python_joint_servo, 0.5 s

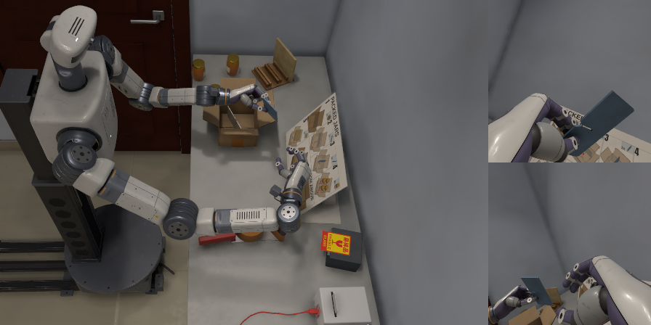R joints 58 16 -11 46 108 -82 -20, 683 -123 342, -33 90 -30, 78 44 45, 30, tips 15 24 124, 24 69 125, 6 69 125, -10 40 66, -21 39 60. L joints 17 17 -21 114 -21 -40 94, 648 132 291, 78 -54 -32, -63 -63 -46, 0, tips 15 -38 124, 23 -52 125, 7 -51 125, -10 -43 56, -22 -42 51. Torso joints 748. Base. Camera 428 -999 1550, 8 57 -81, 100 -5 7
right.servo_j([1.011, 0.282, -0.187, 0.795, 1.887, -1.428, -0.357])
right.gripper.move(0.030)
right.move_thumb(0.015, 0.024, 0.124)
right.move_index(0.024, 0.069, 0.125)
right.move_middle(0.006, 0.069, 0.125)
right.move_ring(-0.010, 0.040, 0.066)
right.move_little(-0.021, 0.039, 0.060)
left.servo_j([0.302, 0.300, -0.375, 1.981, -0.359, -0.697, 1.641])
left.gripper.move(0.000)
left.move_thumb(0.015, -0.038, 0.124)
left.move_index(0.023, -0.052, 0.125)
left.move_middle(0.007, -0.051, 0.125)
left.move_ring(-0.010, -0.043, 0.056)
left.move_little(-0.022, -0.042, 0.051)
torso.move(0.748)
base.move(0.000, 0.000, 0.000)

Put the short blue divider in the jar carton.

right.servo_j([1.076, 0.205, -0.246, 0.615, 1.859, -1.500, -0.497])
left.servo_j([0.228, 0.023, -0.490, 1.840, -0.954, -0.472, 2.135])
left.move_thumb(0.014, -0.048, 0.120)
left.move_index(0.022, -0.048, 0.124)
left.move_middle(0.006, -0.047, 0.123)
left.move_little(-0.021, -0.042, 0.051)
